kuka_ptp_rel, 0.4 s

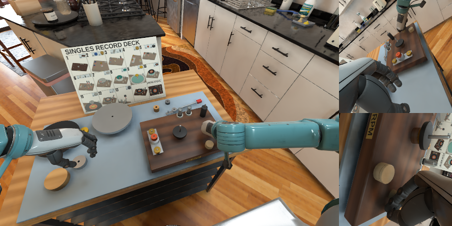R joints 48 60 -75 133 8 -90 19, 406 -317 68, 20 -73 -65, 81 49 -31, 0, tips 12 38 123, 23 43 123, 5 55 127. L joints 52 56 -47 131 75 -71 -2, 386 152 173, 1 0 -100, -42 91 0, 34, tips 15 -22 124, 24 -71 125, 6 -71 125. Torso joints 308. Base. Head -18 49. Camera 141 -23 561, 63 -20 -75, -30 -95 0

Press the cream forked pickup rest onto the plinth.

R: PTP_REL {A1 0.40, A2 0.11, A3 0.40, A4 0.53, A5 0.63, A6 -0.53, A7 -0.33}
R: GRIP(0.2)
R: SET_thumb({thumb_x -0.7, thumb_y -0.7, thumb_z 0.9})
L: PTP_REL {A1 -0.05, A2 0.14, A3 0.06, A4 0.12, A5 0.05, A6 0.07, A7 0.01}
L: GRIP(34.0)
